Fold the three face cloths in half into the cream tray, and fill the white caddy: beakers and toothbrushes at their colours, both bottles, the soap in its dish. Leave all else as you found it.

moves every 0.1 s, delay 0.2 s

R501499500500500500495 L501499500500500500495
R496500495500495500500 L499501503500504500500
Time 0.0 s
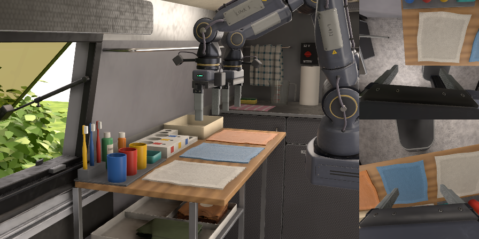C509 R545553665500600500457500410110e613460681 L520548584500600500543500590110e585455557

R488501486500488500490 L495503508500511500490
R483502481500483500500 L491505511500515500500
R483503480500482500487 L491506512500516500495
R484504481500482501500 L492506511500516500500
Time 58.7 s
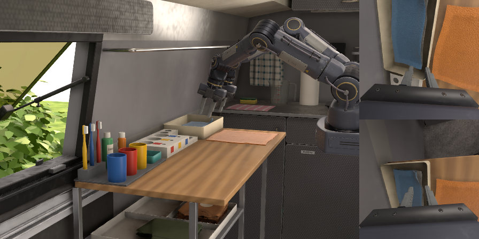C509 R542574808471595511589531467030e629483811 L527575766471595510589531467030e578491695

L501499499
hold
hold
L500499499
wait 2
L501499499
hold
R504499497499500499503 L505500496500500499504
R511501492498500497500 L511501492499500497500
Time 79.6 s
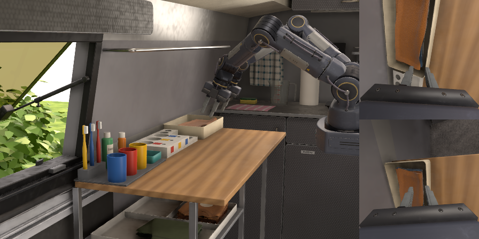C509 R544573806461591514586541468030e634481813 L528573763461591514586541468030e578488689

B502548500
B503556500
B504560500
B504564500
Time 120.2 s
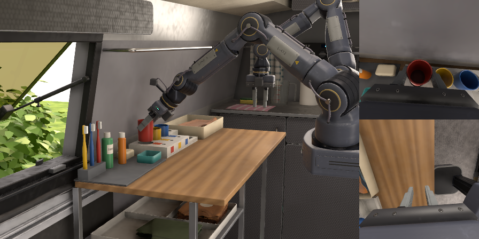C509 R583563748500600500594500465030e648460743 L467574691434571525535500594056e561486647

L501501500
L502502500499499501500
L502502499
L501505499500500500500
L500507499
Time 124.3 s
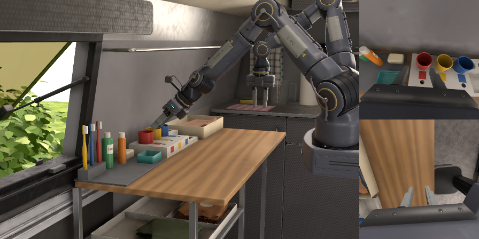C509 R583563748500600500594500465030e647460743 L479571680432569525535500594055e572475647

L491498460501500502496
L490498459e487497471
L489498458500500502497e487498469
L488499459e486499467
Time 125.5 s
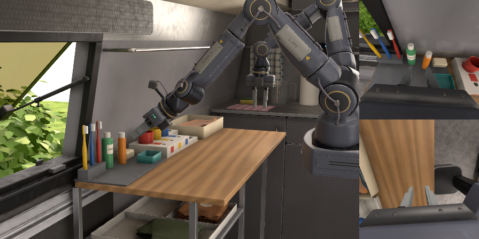C509 R583563748500600500594500465030e648460743 L464570631427563527535500594034e558474608

L480501468501500503500
L481502473501500502496
L483502477501500502500
L484502483501500502500
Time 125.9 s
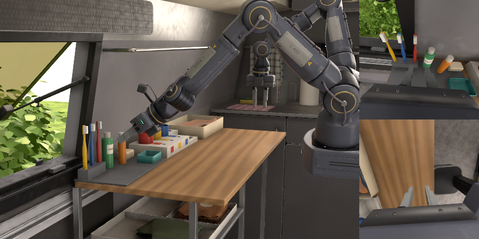C509 R583563748500600500594500465030e648460743 L455571616425559528535500594030e554479594

L483503489
L482504493
L482504496
L485504498
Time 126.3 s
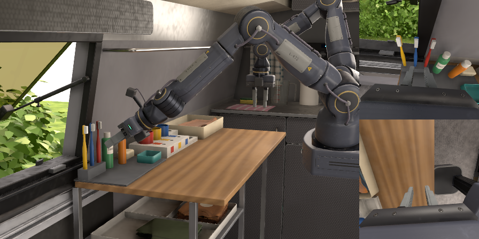C509 R583563748500600500594500465030e648460743 L447572608423558529535500594026e550486588

L492501500
L498500500
hold
hold
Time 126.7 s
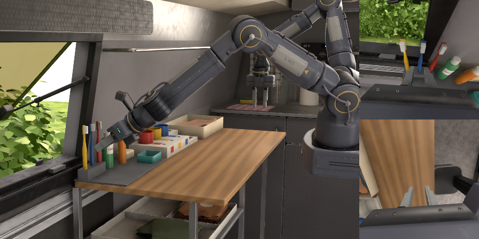C509 R583563748500600500594500465030e648460743 L441575607424558529535500594026e546491590

L498501502
L494503504
L492505505
L492506504
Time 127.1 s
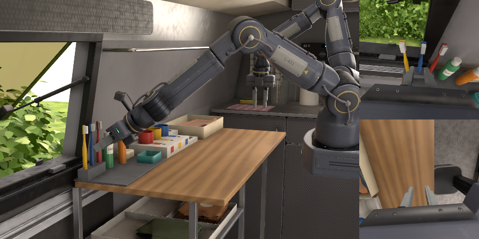C509 R583563748500600500594500465030e648460743 L440575608423557529535500594026e546491590

L492506503500500501500
L492505503
L493505503
L494504503
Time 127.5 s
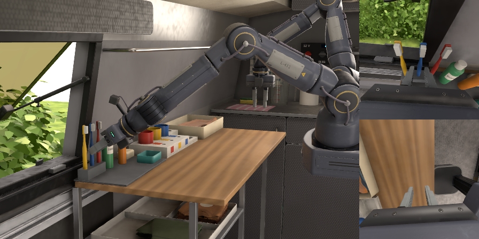C509 R583563748500600500594500465030e648460743 L436578610423557529535500594026e543496593

L495504502
L496503501
hold
hold
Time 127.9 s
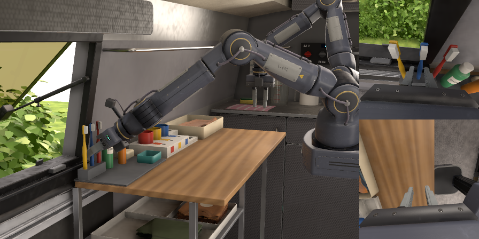C509 R583563748500600500594500465030e648460743 L432580611423557529535500594026e541500595

L501498500
hold
L501499500499500500495
hold
hold
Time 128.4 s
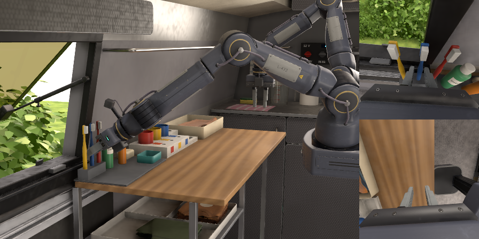C509 R583563748500600500594500465030e648460743 L432580611423557529535500594026e541501595

hold
L501499500501500500495
hold
L501499500500500500495
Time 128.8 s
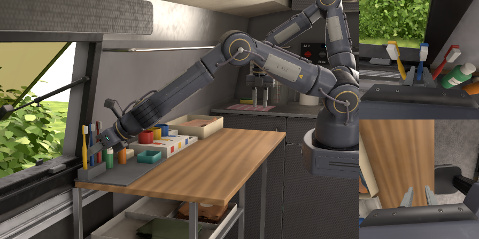C509 R583563748500600500594500465030e648460743 L432581611423557529535501594017e541500596

hold
L501499500500500500497
hold
L501499500500500501497
hold
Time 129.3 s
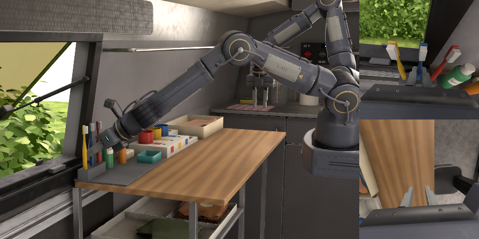C509 R583563748500600500594500465030e648460743 L432581611423557529535500594012e541501596

L502499499500500500497
hold
L501499500
hold
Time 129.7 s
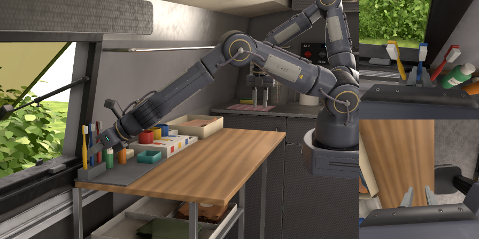C509 R583563748500600500594500465030e648460743 L432581611423557529535500594012e541501595

L501498500
L501496500
L501493500
L501490500
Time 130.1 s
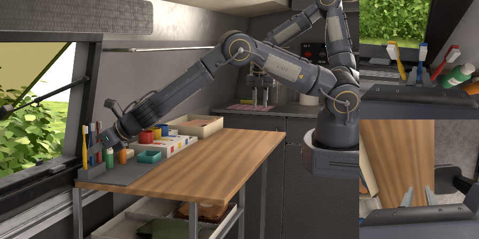C509 R583563748500600500594500465030e648460743 L432580611423557529535500594012e541501596

L502489500
L502489499
L501489500
L501488500
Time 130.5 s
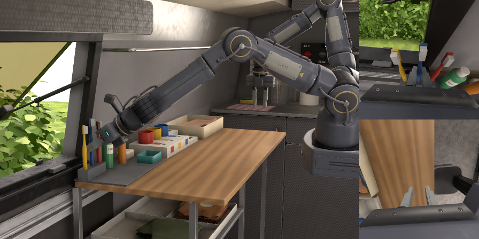C509 R583563748500600500594500465030e648460743 L432576611423557529535500594012e541498597

L501487500
L501489500
L501491500
hold
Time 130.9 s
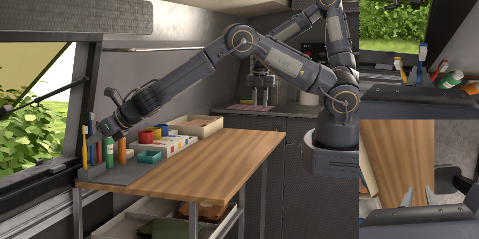C509 R583563748500600500594500465030e648460743 L432572611423557529535500594012e543495598

hold
hold
L512497496
L523496492
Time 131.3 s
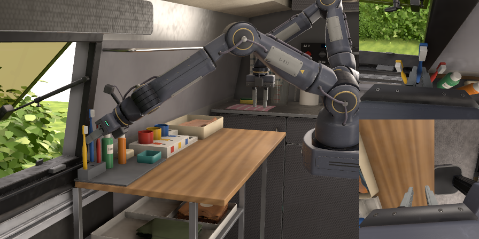C509 R583563748500600500594500465030e648460743 L432570611423557529535500594012e543494599

L528494491500500500500
L528495492
L526496497
L525497501
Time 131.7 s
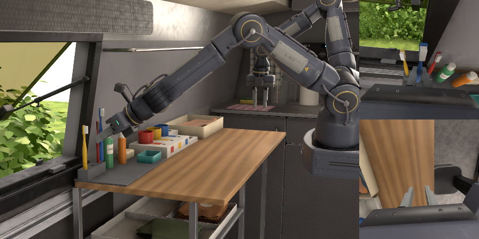C509 R583563748500600500594500465030e648460743 L441568608423557529535500594012e548488593

L525497509
L525498514
L522498519
L519498523
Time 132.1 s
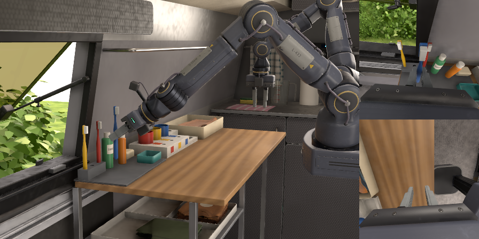C509 R583563748500600500594500465030e648460743 L452567610423557529535500594012e554481588

L516499525
L515499528
L515500533
L516500536
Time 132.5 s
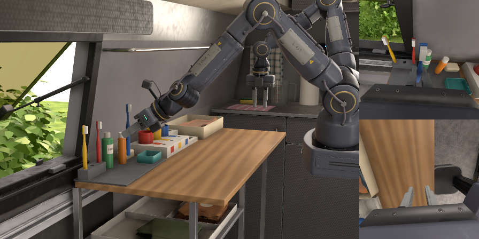C509 R583563748500600500594500465030e648461743 L459567620423557529535500594012e557476595

L517499540
L518499542499500500500
L519499544
L519499546e514498547
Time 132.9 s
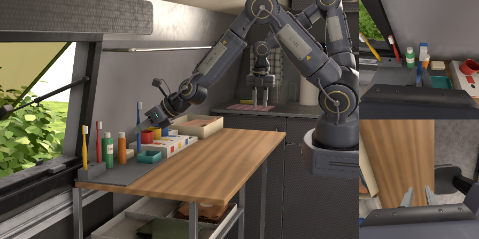C509 R583563748500600500594500465030e648460743 L466567636423557529535500594012e559473610

L519500546e516500547
L519500546e519502546
L518499544e520504543
L518499544e522505540
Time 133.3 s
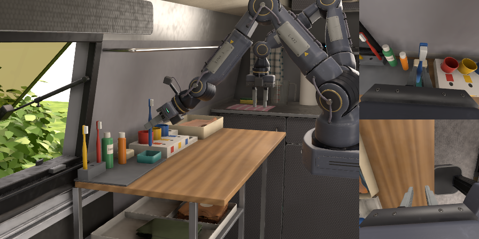C509 R583563748500600500594500465030e648460743 L474567657423558529535501594012e566471630

L517499541e522507536
L515500537e521508533
L515500537e521509531
L514501535e521511529
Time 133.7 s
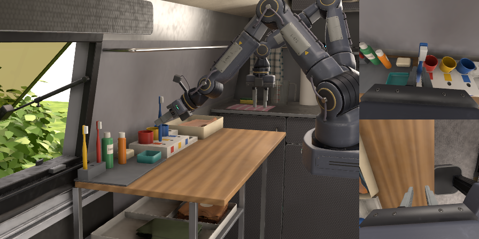C509 R583563748500600500594500465030e648460743 L482567676423558529535501594012e575473647

L514501536e522513529
L514502535e522514527
L513502534e521515525
L513502535e521517524
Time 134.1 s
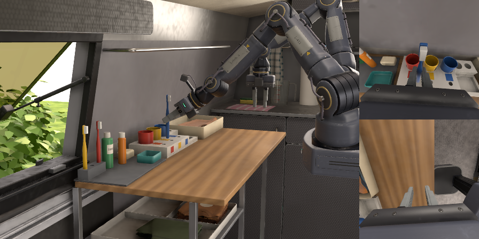C509 R583563748500600500594500465030e647460743 L488568692423558529535501594012e585478660

L512502532e520517522
L512503531e519518520
L510503528e516517517
L510502525e514517514
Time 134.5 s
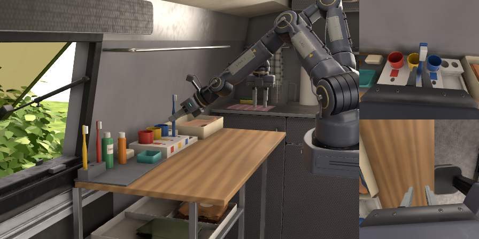C509 R583563748500600500594500465030e647460743 L493569707423558528535501594012e595484671

L508501520
L507501517
L504500509
hold
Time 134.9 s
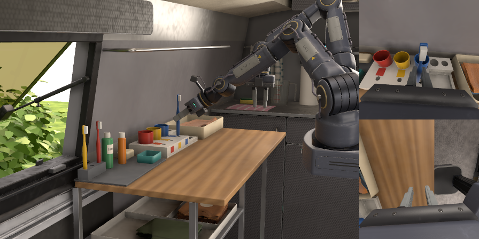C509 R583563748500600500594500465030e648461743 L497571718423558528535501594012e601492677

hold
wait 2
L500499498
L499499497
hold
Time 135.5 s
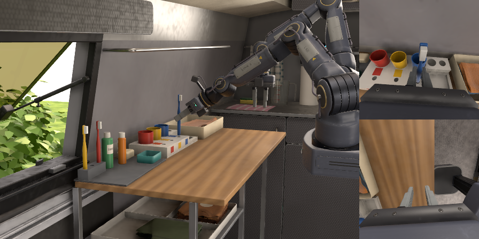C509 R583563748500600500594500465030e648461743 L497571719423558529535501594012e603494679

hold
hold
hold
L501500499501500500500
L500502499
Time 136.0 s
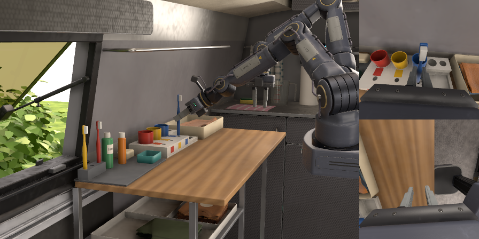C509 R583563748500600500594500465030e648461743 L497571719423558529535501594012e603493679

L500503499
L501504499
L501505499
L501507499
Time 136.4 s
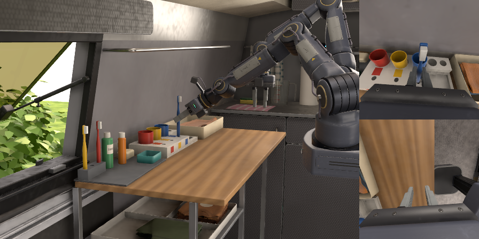C509 R583563748500600500594500465030e648461743 L497572719423557529535500594012e602494679

L500509499
L500509499
L501508499
L501506498
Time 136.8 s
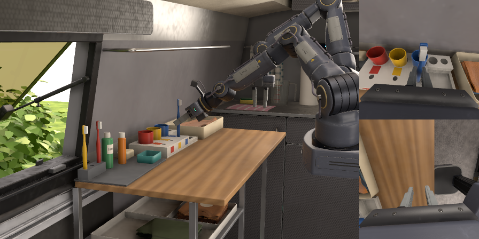C509 R583563748500600500594500465030e648461743 L497576719423557529535500593012e602496680

L500506498
L500505498
L500504499
L501503499
